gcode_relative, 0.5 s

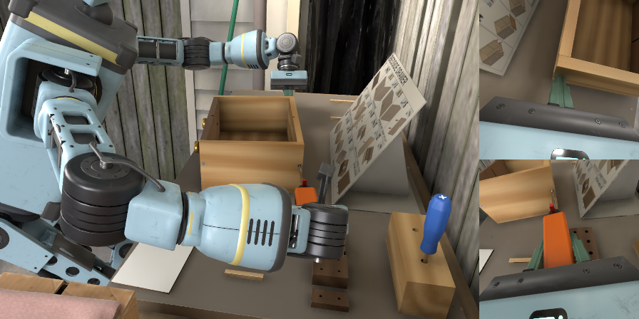R 513 -428 90, 25 85 -47, 96 -26 5, 42. L 645 84 105, -15 -59 -80, -97 26 0, 0. Base. Camera 242 -1042 551, 19 87 -46, 98 -22 0

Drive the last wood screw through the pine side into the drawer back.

T1 G91 G1 X-0.3 Y2.1 Z0.0 A0.0 B0.0 C0.0 S32.2
